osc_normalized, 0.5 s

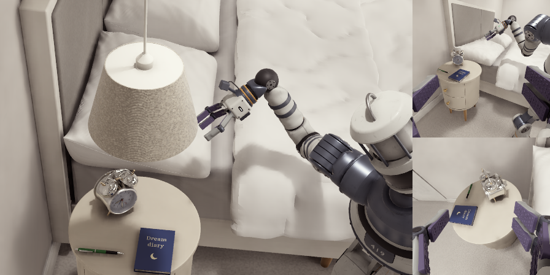R 175 -577 282, 80 -22 -56, -47 -81 -35, 97. L 444 54 343, -33 -93 -14, -94 33 5, 120. Camera 1116 325 1490, -53 -50 -69, -74 67 8

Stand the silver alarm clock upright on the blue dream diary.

[0.532, -0.400, -0.121, -0.189, 0.104, 0.273, -0.24, 0.000, 0.000, 0.000, 0.000, 0.000, 0.000, -1.00]
